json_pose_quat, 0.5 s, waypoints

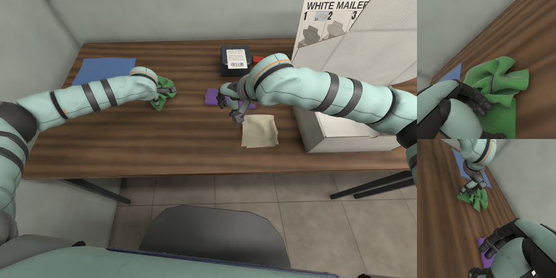R 450 -10 153, 0 0 -100, 76 65 0, 24, tips 13 21 104, 17 58 105, 4 57 105. L 564 261 28, -1 -1 -100, -88 -47 1, 36, tips 13 -15 104, 17 -64 105, 4 -63 105. Base. Head 6 54. Camera 131 8 565, 47 6 -88, 10 -100 -1
{"right": {"position": [0.450, -0.010, 0.153], "rotation": [0.001, -0.417, -0.909, -0.002], "gripper": 0.024, "thumb": [0.013, 0.021, 0.104], "index": [0.017, 0.058, 0.105], "middle": [0.004, 0.057, 0.105]}, "left": {"position": [0.564, 0.261, 0.028], "rotation": [0.005, 0.859, -0.513, -0.003], "gripper": 0.036, "thumb": [0.013, -0.015, 0.104], "index": [0.017, -0.064, 0.105], "middle": [0.004, -0.063, 0.105]}, "base": [0.000, 0.000, 0.000], "head": [0.098, 0.949]}

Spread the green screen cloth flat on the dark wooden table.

{"right": {"rotation": [0.001, -0.418, -0.909, -0.001], "index": [0.018, 0.057, 0.105]}, "left": {"position": [0.564, 0.262, 0.012]}}
